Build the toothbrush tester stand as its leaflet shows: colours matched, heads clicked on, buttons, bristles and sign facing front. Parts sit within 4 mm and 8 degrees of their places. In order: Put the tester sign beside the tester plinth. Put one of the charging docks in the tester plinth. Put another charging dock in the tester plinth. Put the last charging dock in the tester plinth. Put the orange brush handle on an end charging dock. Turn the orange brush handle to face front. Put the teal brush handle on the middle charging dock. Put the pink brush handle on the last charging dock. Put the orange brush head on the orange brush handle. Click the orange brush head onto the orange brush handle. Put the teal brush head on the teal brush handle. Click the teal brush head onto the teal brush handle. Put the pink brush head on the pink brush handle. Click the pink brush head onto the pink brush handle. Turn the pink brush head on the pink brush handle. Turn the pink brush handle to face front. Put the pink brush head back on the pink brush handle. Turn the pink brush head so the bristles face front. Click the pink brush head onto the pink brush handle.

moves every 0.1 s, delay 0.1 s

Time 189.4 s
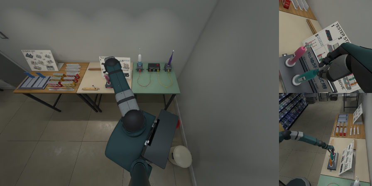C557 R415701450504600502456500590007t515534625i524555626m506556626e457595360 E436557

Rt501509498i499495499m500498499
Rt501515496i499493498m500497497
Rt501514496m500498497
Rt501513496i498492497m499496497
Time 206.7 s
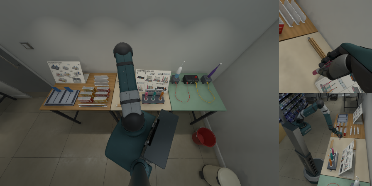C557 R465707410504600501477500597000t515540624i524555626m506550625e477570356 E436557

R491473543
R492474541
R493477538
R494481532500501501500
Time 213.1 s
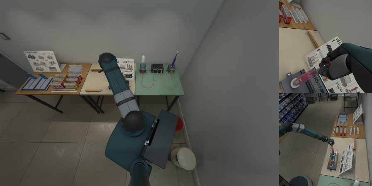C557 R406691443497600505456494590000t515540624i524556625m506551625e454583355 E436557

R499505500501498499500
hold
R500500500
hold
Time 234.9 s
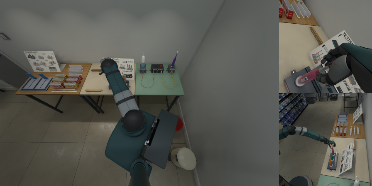C557 R405702443497600499459500591030t515525624i524570625m506570625e452595358 E436557

R502498501498507505500
R501499500499506504500
hold
R500500500
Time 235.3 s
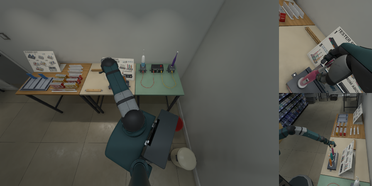C557 R405702443489599497469500595030t515525624i524570625m506570625e453594358 E436557

hold
hold
R500504500500499499500
R500507501
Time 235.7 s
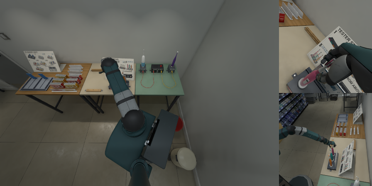C557 R405702444489599497470500595030t515525624i524570625m506570625e453594358 E436557

R499509501500498499500
R500508500
R500504500500499499500
hold
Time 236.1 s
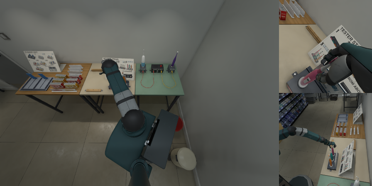C557 R405705444491600497468500595030t515525624i524570625m506570625e453597358 E436557

hold
Rt500504500i500495500m500495500
hold
Rt500504500i500495500m500494500
Rt500504500i500495500m500494500
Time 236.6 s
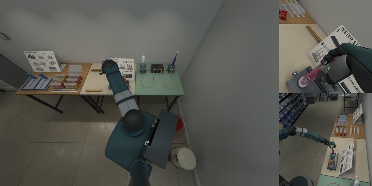C557 R405705444491600496467501594024t516527624i524566625m506566626e453597358 E436557

Ri500495500m500495500
Rt499503500i500495500m500494500
Rt499504500i500494500m500494500
Ri500494500m500494500
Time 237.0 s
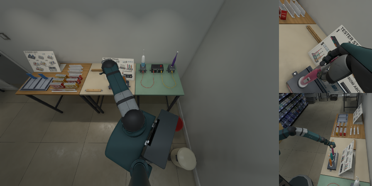C557 R405705444491600496467501594014t516531624i524561626m506560626e453597358 E436557

Rt500504500i500494500m500494500
Rt500499500i500494499m500499499
Rt501505499i499497499m500497498
Rt502517494i498494497m500493496
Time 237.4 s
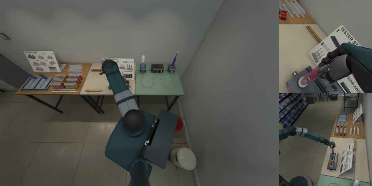C557 R405705444491600497467500594007t515532625i524555626m506554626e453597358 E436557

Rt502523492i498493497m499491496
R500500500t502520492i498491496
Rm499490495
Rt502518493i498490496
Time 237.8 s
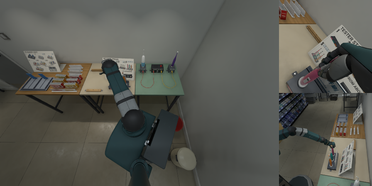C557 R405705444491600497467500594004t515536624i524555625m506554625e453597358 E436557

hold
hold
hold
R500502500
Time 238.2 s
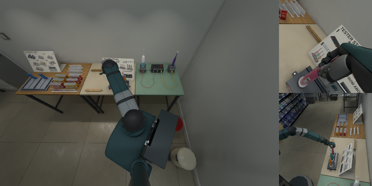C557 R405705444491600497467500594004t515536624i524554625m506554625e453598358 E436557

R500504500
R501506500t502520493i497490496m499490495
R501508500500500500500t502522491i497489495m499489494
R500508500500499499500t503525490i497487495m499487494
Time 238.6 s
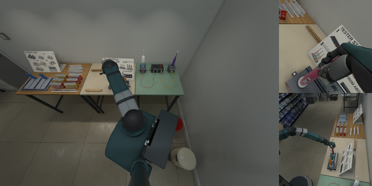C557 R405706445491600497467500595003t515536624i524554625m506554625e453598359 E436557

R499507499500497498500t503526489i497487494m499487493
R499507499500496497500
R500507499500496497500
R499504499501496497500i496490496
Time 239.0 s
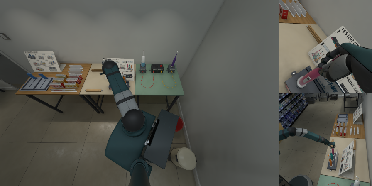C557 R405707445494600498464500593000t515544621i525551624m504548622e452599359 E436557

R500504499501496497500m502495498
R500504500501496497500
R500504500501496497500i496490496
R500505500501496497500t502516492m500492496
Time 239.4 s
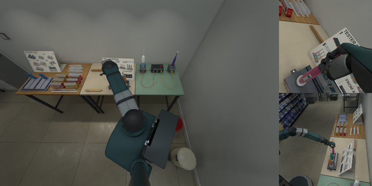C557 R405706445498600499458500591000t516547620i525550624m505547622e452599359 E436557

R499505500501497498500
Ri496489495
R501505500500499499500
hold
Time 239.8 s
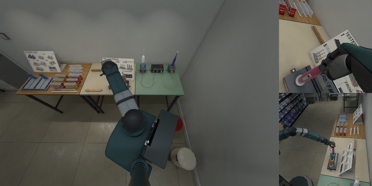C557 R404706445500600500455500589000t515547620i522547623m503545622e452600359 E436557

hold
R501502500
R501500500t503515493
R501500500t502504498i500503500m502503500
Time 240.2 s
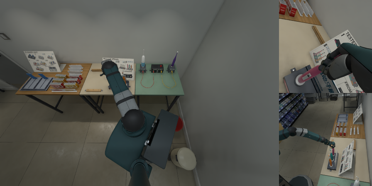C557 R405706444501600500454500589000t515548620i522545622m504544621e452599359 E436557

R502500499t501483504i502518503m503520504
R502500498t501468505i502530503m501527504
R502500498t500466505i502526503m501526503
R501501497t500477502i501524502m502523501
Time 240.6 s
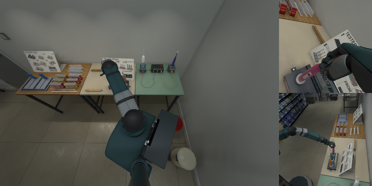C557 R405706444501600500454501589004t515538622i523556623m505558624e452598358 E436557

R499502498i500527501m502522500
R499502498i500528500m503519500
R499502498i499529500m503515500
R499502499i499529500
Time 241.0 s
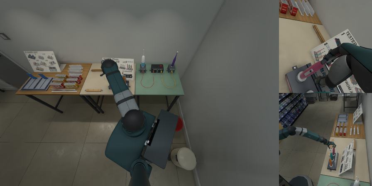C557 R406706442502600499454502589043t515516624i524567623m505579624e452596358 E436557

R498503500i498529499m504509500
R497503499i498529499m504507500
R497503499i498530499m505505501
R497503500i497529499m505503501
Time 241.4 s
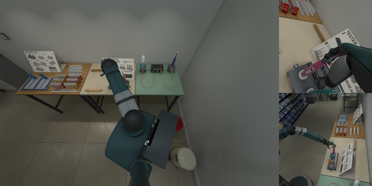C557 R407705441502600498454503589049t515515624i524573624m504584624e452595358 E436557

Ri497530498m505501501
Rm505500501
Ri497530498m506498501
R496503502m506497501
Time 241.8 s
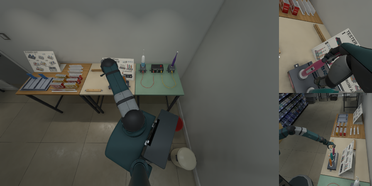C557 R407705440503600498454503589050t515515624i524575624m504585625e452594358 E436557

Ri496531497m506496500
Rm506495500
Ri496533497m506495500
Ri496533496m506494499
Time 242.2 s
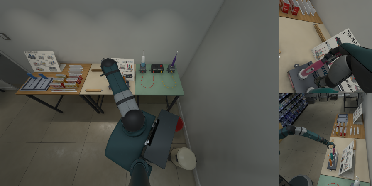C557 R407705440503600498454503589049t515515624i524575625m504583626e452594358 E436557

Ri496534496m506493499
R497505500505500503500i495535496m507492499
R498506499i495535495m507492499
R499507498505500503500i495536495m507491499
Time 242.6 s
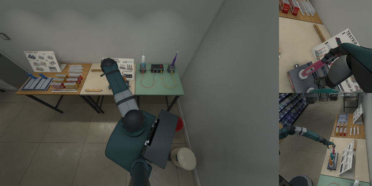C557 R407705440502600499454502589049t515515624i524575625m504582626e452594358 E436557

R499507498505500503500i495536494m507490498
R499508498505500503500i494537494m507490498
R499508498505500503500i494538494m507489498
R499509498504500503500m507489498
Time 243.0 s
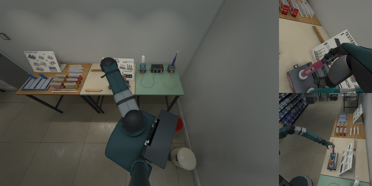C557 R408706439500600503454497589048t515515624i524574625m504582626e452592358 E436557

R498509499504500502500i493539494m507488498
R498509500503500502500m507488498
Rm507487498
R497508502i492540494m507487497
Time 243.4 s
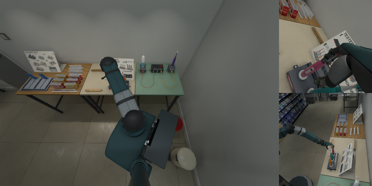C557 R408706438498600506454494588048t515515624i524574625m504581626e452591358 E436557

Rm507486497
hold
R497508503503500502500i491539494m508485497
R496509504
R496509504504500502500m508485496
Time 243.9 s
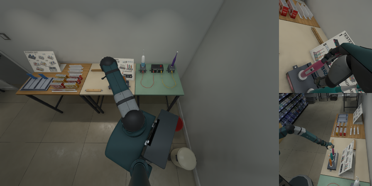C557 R408706438498600507454493588047t515515624i524574625m504581626e452591358 E436557

R496509503504500503500i490540493m508485496
R496509503504500503500m508485496
R496509504504500503500i489541493m508485496
R496509504504500502500m508485496
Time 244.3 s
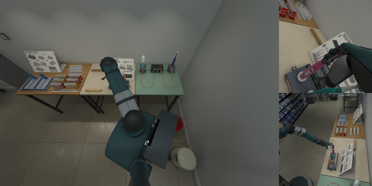C557 R408707438496599510454490588046t515515624i524572625m504579626e452591358 E436557

R497509504504500502500
Ri488541494
R497509503
Rm509485495
Ri487541493
R496509503503500502500
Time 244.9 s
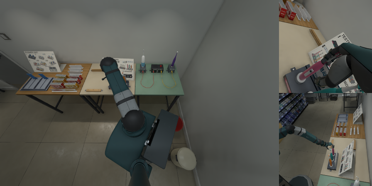C557 R408707439496599511454488588045t515515624i524572625m504578626e452592358 E436557

R496509504504500502500i486541493
R497509504504500503500
R497509504505500503500m509487496
R496509505505500503500i485542494
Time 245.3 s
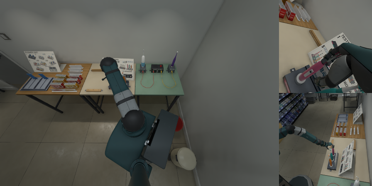C557 R408707439495599513454486588044t515515624i524571625m504577625e452592358 E436557

R496509505505500503500
R496509505505500503500i485542493m509488496
R496509505505500503500
R495509505505500503500i484542493m509489496
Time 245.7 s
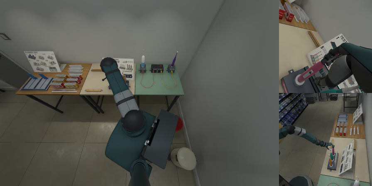C557 R408707440493599516455483587044t515515624i524570625m504577625e452592358 E436557

R495509504505500503500
R495509503505500503500m509490496
Ri484542493
R497508503i483538492m510490497
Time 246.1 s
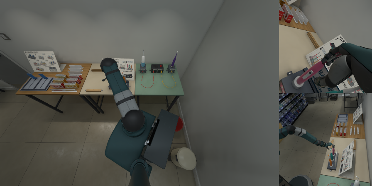C557 R407707440492598519455480587046t515515624i524575626m504578625e452593358 E436557

hold
hold
Ri483524493m509498500
Ri482522493m510501501
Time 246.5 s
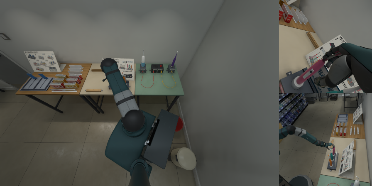C557 R407708440492598519455479587048t515515624i525587626m505568622e452594358 E436557

Ri482521494m511503501
Ri482519494m512505501
Ri481517495m512506502
Ri481513496m513508502
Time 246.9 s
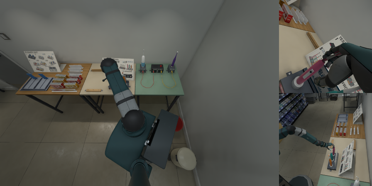C557 R407708440492598519455479587050t515515624i526591625m505569623e452594358 E436557

Ri482509497m514510502
Ri482506497m514511501
Ri482503497m515512501
Ri483501498m515513501
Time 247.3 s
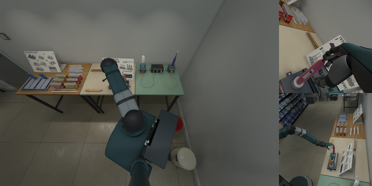C557 R407708440492598520455479587051t515515624i526591625m505570624e452594358 E436557

Ri483499498m516515501
Ri483497499m516516501
Ri484494499m516518501
Ri484492499m517519500
